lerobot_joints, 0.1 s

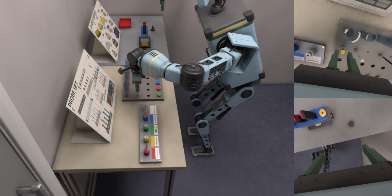R joints 24 110 19 113 115 -96 28, 380 -440 218, 0 0 -100, 0 -100 0, 110. L joints 127 46 -102 91 -83 85 -135, 554 279 66, 0 -1 -100, 1 -100 1, 25. Torso joints 404. Base. Camera 516 1237 935, -1 -71 -70, -100 2 0
{"right_j1.pos": 23.8, "right_j2.pos": 110.3, "right_j3.pos": 19.1, "right_j4.pos": 113.0, "right_j5.pos": 114.8, "right_j6.pos": -95.7, "right_j7.pos": 28.3, "right_grip.pos": 100, "left_j1.pos": 126.7, "left_j2.pos": 46.2, "left_j3.pos": -101.8, "left_j4.pos": 91.3, "left_j5.pos": -83.1, "left_j6.pos": 84.9, "left_j7.pos": -135.5, "left_grip.pos": 23, "t1.pos": 404.1, "forward.pos": 0.0, "left.pos": 0.0, "turn_left.pos": 0.0}

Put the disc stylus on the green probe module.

{"right_j1.pos": 23.8, "right_j2.pos": 110.3, "right_j3.pos": 19.1, "right_j4.pos": 113.0, "right_j5.pos": 114.8, "right_j6.pos": -95.6, "right_j7.pos": 28.3, "right_grip.pos": 100, "left_j1.pos": 126.6, "left_j2.pos": 46.3, "left_j3.pos": -101.8, "left_j4.pos": 91.3, "left_j5.pos": -83.2, "left_j6.pos": 84.7, "left_j7.pos": -135.5, "left_grip.pos": 23, "t1.pos": 404.1, "forward.pos": 0.0, "left.pos": 0.1, "turn_left.pos": 0.0}
